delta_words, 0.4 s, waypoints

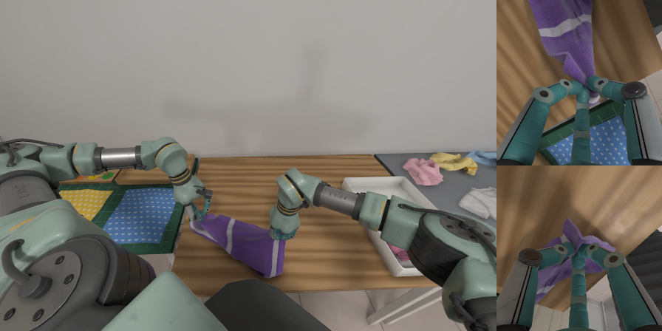R 102 572 330, -5 100 1, 4 1 -100, 1, tips 0 -16 147, 7 1 147, -3 1 148. L -156 520 380, 24 97 -9, -2 -8 -100, 4, tips 0 20 146, 4 -1 145, -5 3 147. Base. Head 37 39. Camera 1442, 0 63 77, 100 0 0

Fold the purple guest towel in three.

R right 21 up 42 near 4 tipnear 1 tipleft 2 open 14t500518491i476489483m526487480 L right 19 up 32 near 19 tipnear 3 ccw 1 tipleft 2 open 11t500486493i481510486m526509482 B500500500 E500500
